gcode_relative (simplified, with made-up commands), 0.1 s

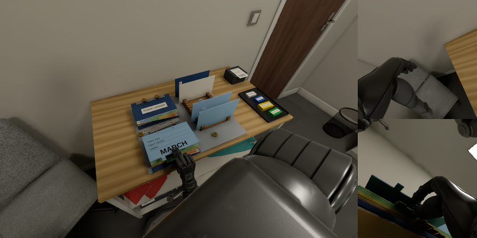R 298 -222 78, 94 -24 25, -25 4 97, 0, tips 15 41 124, 24 53 125, 8 54 125, -10 43 56, -22 42 51. L 524 174 441, 0 0 -100, -100 0 0, 96, tips 15 12 123, 21 -106 124, 4 -106 125, -13 -107 122, -28 -104 102. Base. Head -38 50. Camera 52 -47 662, 50 -40 -77, -62 -79 0

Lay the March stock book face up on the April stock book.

T1 G91 G1 X-0.4 Y-0.5 Z-1.0 A0.3 B1.0 C0.0 S0.0
